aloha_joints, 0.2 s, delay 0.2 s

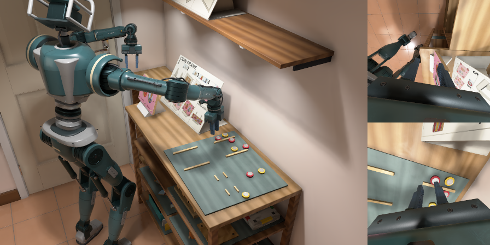R joints 96 81 -122 85 91 -62 -87, 390 -551 873, 3 -4 -100, 100 1 3, 28. L joints 81 22 -75 78 -88 102 -74, 491 80 1019, -20 -9 -98, 75 -66 -10, 46. Torso joints 441. Base. Camera -857 -1281 1879, 67 49 -55, 59 -81 -1
[1.413, 0.380, -1.306, 1.357, -1.541, 1.783, -1.297, 0.42, 1.672, 1.421, -2.133, 1.479, 1.585, -1.082, -1.522, 0.25, 0.441, 0.000, 0.000, 0.000]

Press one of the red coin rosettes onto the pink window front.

[1.430, 0.123, -1.326, 1.112, -1.549, 1.745, -1.101, 0.42, 1.579, 1.283, -2.128, 1.263, 1.747, -1.051, -1.678, 0.25, 0.441, 0.000, 0.000, 0.000]
